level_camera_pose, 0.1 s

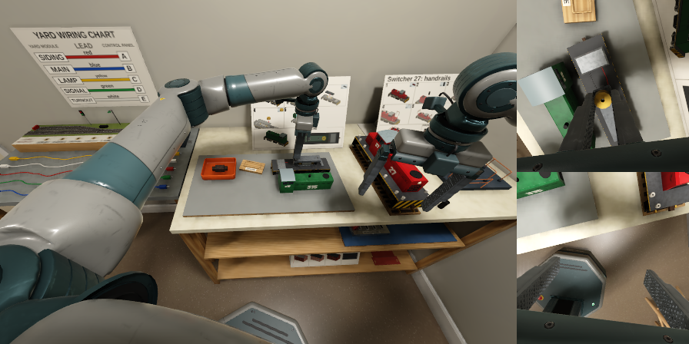R 324 366 262, 0 100 0, 94 0 -33, 128. L 144 454 526, 0 100 0, 18 0 98, 24. Camera 558, 0 73 68, 100 0 0
R581591315500600500594500467128 L536614381500600500518500598024

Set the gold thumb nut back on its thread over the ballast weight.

L536614382500600500518500598000
